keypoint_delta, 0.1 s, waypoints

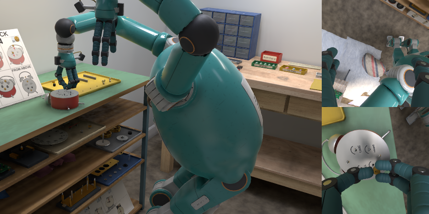R -341 477 1403, -1 100 1, 75 1 -66, 2, tips 0 -11 129, 12 7 130, -12 7 130. L -130 232 990, 0 100 0, 11 0 99, 126, tips 0 75 145, 12 -74 147, -12 -74 147. Base. Camera 559, 2 36 93, 100 -6 0

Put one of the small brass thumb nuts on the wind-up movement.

R504505495503500496496500502t500502499i500498499m500498499 L500500500 B500500500
